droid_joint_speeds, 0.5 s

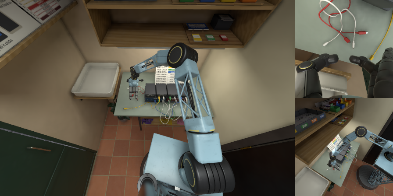R joints -20 65 34 81 -29 35 -153, 628 585 122, -7 27 -96, -86 -50 -8, 30, tips 0 -27 158, 30 122 160, 0 26 160, -30 125 157. Torso joints 701. Base. Camera 8 223 999, 53 16 -83, 28 -96 0

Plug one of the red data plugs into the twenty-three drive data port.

[-0.14, 0.22, -0.02, -0.36, -0.13, 0.51, -0.39, 0.81, 0.000, 0.000, 0.000, 0.000, 0.000, 0.000, 0.000, 0.000, 0.000, 0.000, 0.000, 0.000, 0.000, 0.000, 0.000, 0.000]
